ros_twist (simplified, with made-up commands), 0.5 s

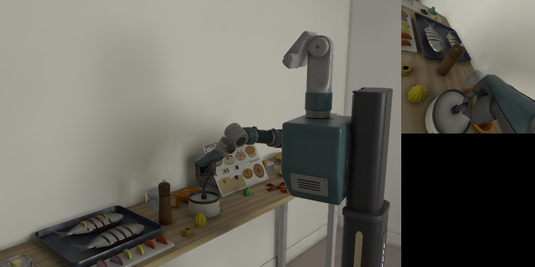R 491 -55 115, 9 3 -100, 86 51 9, 0, tips 17 39 124, 18 55 125, 6 45 63, -10 43 56, -22 42 51. Base. Camera -310 1103 608, 56 -80 -21, -82 -57 -2

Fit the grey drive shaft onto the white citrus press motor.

twist: {linear: {x: -0.001, y: 0.001, z: 0.002}, angular: {x: 0.00, y: 0.00, z: 0.00}}
gripper: {position: 0.096}
thumb: {thumb_x: -0.004, thumb_y: -0.150, thumb_z: -0.003}
index: {index_x: -0.003, index_y: 0.165, index_z: -0.011}
middle: {middle_x: -0.005, middle_y: 0.101, middle_z: 0.100}
ring: {ring_x: -0.007, ring_y: 0.067, ring_z: 0.105}
little: {little_x: -0.001, little_y: 0.023, little_z: 0.077}
cmd_vel: {linear: {x: 0.000, y: 0.000}, angular: {z: 0.000}}
